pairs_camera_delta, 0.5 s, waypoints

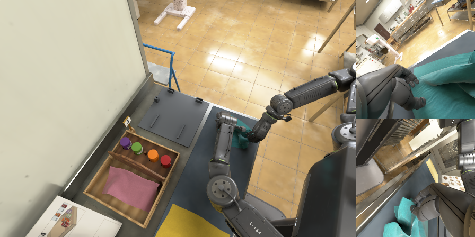R 354 91 876, -25 39 89, -42 78 -46, 0, tips 14 39 101, 17 50 105, 3 46 104, -11 43 102, -23 45 92. L 240 27 960, 5 50 86, -17 85 -49, 33, tips 12 -16 105, 18 -61 105, 3 -61 105, -11 -62 102, -23 -64 92. Base. Camera 857, -3 -52 -85

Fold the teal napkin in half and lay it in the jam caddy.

R: position x=+0 y=-1 z=+0 rotation rx=+0.1 ry=-0.3 rz=+0.3 thumb thumb_x=+0 thumb_y=+7 thumb_z=-3 index index_x=+0 index_y=-10 index_z=-3 middle middle_x=+0 middle_y=-2 middle_z=-1 ring ring_x=+0 ring_y=+1 ring_z=+0 little little_x=+0 little_y=+0 little_z=+0 | L: position x=+0 y=-1 z=+5 rotation rx=+0.3 ry=+0.0 rz=+0.0 grip=-33 thumb thumb_x=+2 thumb_y=-21 thumb_z=-7 index index_x=+0 index_y=+12 index_z=-3 middle middle_x=+0 middle_y=+8 middle_z=-1 ring ring_x=+0 ring_y=+7 ring_z=+0 little little_x=+0 little_y=+7 little_z=-1 | base forward=+0 left=+0 turn_left=+0.0
